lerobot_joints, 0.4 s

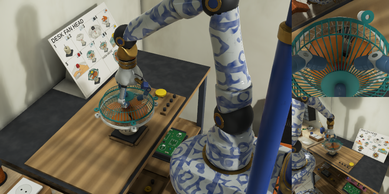R joints 36 10 35 118 -7 53 -32, 425 -26 188, 0 0 -100, 82 57 0, 43, tips 0 -30 133, 26 14 132, -26 14 133. Torso joints 556. Base. Camera -107 801 960, 39 -69 -61, -88 -47 -4
{"j1.pos": 36.3, "j2.pos": 10.1, "j3.pos": 35.0, "j4.pos": 118.4, "j5.pos": -7.0, "j6.pos": 53.4, "j7.pos": -32.2, "grip.pos": 30, "thumb_x.pos": 0.0, "thumb_y.pos": -29.6, "thumb_z.pos": 132.5, "index_x.pos": 25.6, "index_y.pos": 14.4, "index_z.pos": 132.4, "middle_x.pos": -25.5, "middle_y.pos": 14.3, "middle_z.pos": 132.7, "t1.pos": 556.3, "forward.pos": 0.0, "left.pos": 0.0, "turn_left.pos": 0.0}

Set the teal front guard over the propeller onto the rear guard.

{"j1.pos": 36.0, "j2.pos": 11.1, "j3.pos": 34.8, "j4.pos": 119.1, "j5.pos": -7.5, "j6.pos": 52.1, "j7.pos": -31.8, "grip.pos": 30, "thumb_x.pos": 0.0, "thumb_y.pos": -29.7, "thumb_z.pos": 132.6, "index_x.pos": 25.4, "index_y.pos": 14.3, "index_z.pos": 132.4, "middle_x.pos": -24.6, "middle_y.pos": 14.8, "middle_z.pos": 131.8, "t1.pos": 556.3, "forward.pos": 0.0, "left.pos": 0.0, "turn_left.pos": 0.0}
